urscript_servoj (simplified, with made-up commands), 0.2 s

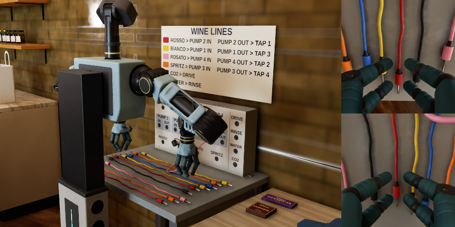R joints 9 65 -51 136 43 -84 63, 268 -216 66, 1 0 -100, 100 0 1, 15, tips 19 -16 131, 19 15 131, -19 15 131, -19 -15 131. L joints 7 76 -49 136 49 -74 58, 271 261 66, 1 0 -100, -100 1 -1, 15, tips 19 16 131, 19 -15 131, -19 -15 131, -19 15 131. Torso joints 833. Base. Camera -872 -1325 663, 67 71 -21, 73 -68 1
right: servoj([0.1603, 1.1274, -0.8879, 2.3784, 0.7572, -1.4621, 1.0953])
right: rq_move(221)
right: set_thumb([0.019, -0.016, 0.131])
right: set_index([0.019, 0.015, 0.131])
right: set_middle([-0.019, 0.015, 0.131])
right: set_ring([-0.019, -0.015, 0.131])
left: servoj([0.1302, 1.3227, -0.8497, 2.3697, 0.8583, -1.2901, 1.0200])
left: rq_move(221)
left: set_thumb([0.019, 0.016, 0.131])
left: set_index([0.019, -0.015, 0.131])
left: set_middle([-0.019, -0.015, 0.131])
left: set_ring([-0.019, 0.015, 0.131])
set_torso([0.833])
set_base([0.000, 0.000, 0.0000])

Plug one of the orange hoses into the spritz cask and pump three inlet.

right: servoj([0.2347, 1.2065, -0.7794, 2.3642, 0.9480, -1.4834, 1.0091])
right: rq_move(220)
right: set_index([0.019, 0.016, 0.131])
right: set_middle([-0.019, 0.016, 0.131])
right: set_ring([-0.019, -0.016, 0.131])
left: servoj([0.2329, 1.3300, -0.7698, 2.3372, 1.0247, -1.3768, 0.9088])
left: rq_move(219)
left: set_index([0.019, -0.016, 0.131])
left: set_middle([-0.019, -0.016, 0.131])
left: set_ring([-0.019, 0.016, 0.131])
set_base([0.000, 0.000, 0.0001])
